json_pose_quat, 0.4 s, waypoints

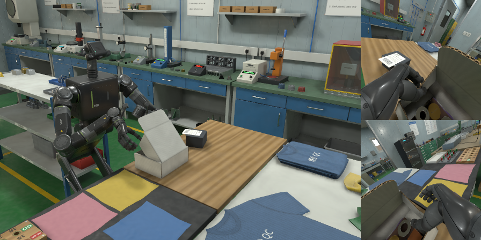R 547 -114 981, 74 38 -55, 46 -89 0, 64, tips 15 8 124, 21 87 125, 4 86 125, -12 85 122, -27 88 109. L 562 106 962, 79 -28 -55, -33 -94 0, 1, tips 16 -39 124, 23 -57 127, 5 -52 125, -12 -51 121, -27 -51 109. Base. Camera 1637 -1045 1659, -61 71 -36, 76 65 1
{"right": {"position": [0.547, -0.114, 0.981], "rotation": [0.111, -0.856, -0.208, -0.460], "gripper": 0.064, "thumb": [0.015, 0.008, 0.124], "index": [0.021, 0.087, 0.125], "middle": [0.004, 0.086, 0.125], "ring": [-0.012, 0.085, 0.122], "little": [-0.027, 0.088, 0.109]}, "left": {"position": [0.562, 0.106, 0.962], "rotation": [0.081, 0.867, -0.148, 0.468], "gripper": 0.001, "thumb": [0.016, -0.039, 0.124], "index": [0.023, -0.057, 0.127], "middle": [0.005, -0.052, 0.125], "ring": [-0.012, -0.051, 0.121], "little": [-0.027, -0.051, 0.109]}, "base": [0.000, 0.000, 0.000]}

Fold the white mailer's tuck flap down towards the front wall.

{"right": {"position": [0.526, -0.125, 1.001], "rotation": [0.075, -0.829, -0.295, -0.469], "gripper": 0.070, "thumb": [0.015, 0.005, 0.124], "index": [0.021, 0.090, 0.125], "middle": [0.004, 0.089, 0.125], "ring": [-0.012, 0.089, 0.121]}, "left": {"position": [0.562, 0.104, 0.960], "rotation": [0.084, 0.867, -0.152, 0.466], "gripper": 0.000, "thumb": [0.016, -0.050, 0.120], "index": [0.021, -0.042, 0.121], "middle": [0.005, -0.051, 0.124], "ring": [-0.013, -0.050, 0.122]}}
